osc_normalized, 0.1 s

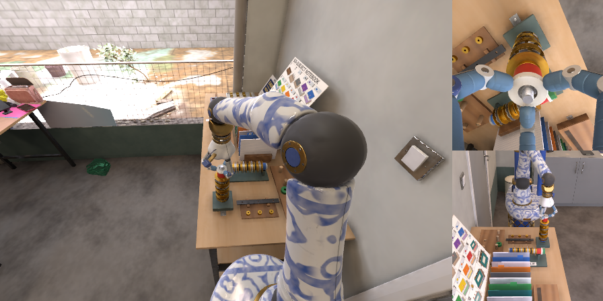R 473 139 223, 0 1 -100, 88 47 0, 35, tips 0 -25 132, 23 13 132, -22 13 132. Base. Camera 23 147 735, 74 -4 -68, -5 -100 0

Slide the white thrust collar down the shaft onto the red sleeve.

[0.000, 0.000, 0.000, 0.000, 0.000, 0.000, 0.72, 0.000, -0.011, 0.003, 0.012, 0.001, 0.006, -0.006, 0.000, 0.006, 0.000, 0.000, 0.000]
